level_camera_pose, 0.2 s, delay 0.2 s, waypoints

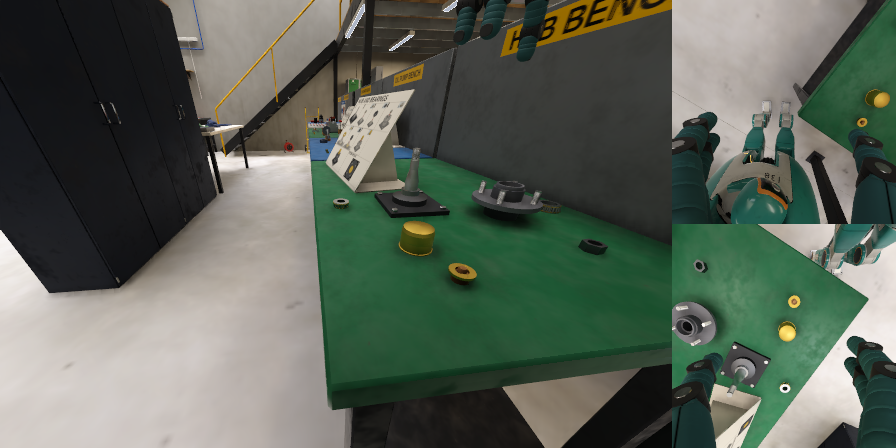R 180 -71 300, 0 100 0, -78 0 -63, 125, tips 0 -72 146, 12 70 147, -12 70 147. L -112 -104 149, 0 100 0, 77 0 63, 126, tips 0 75 145, 12 -74 147, -12 -74 147. Camera 216, 0 45 89, 100 0 0
R545482325500600500422500437125t500500500i500500500m500500500 L472474287500600500577500563126t500500500i500500500m500500500

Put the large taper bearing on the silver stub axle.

R558490332500600500414500450093t500515500i500480500m500480500
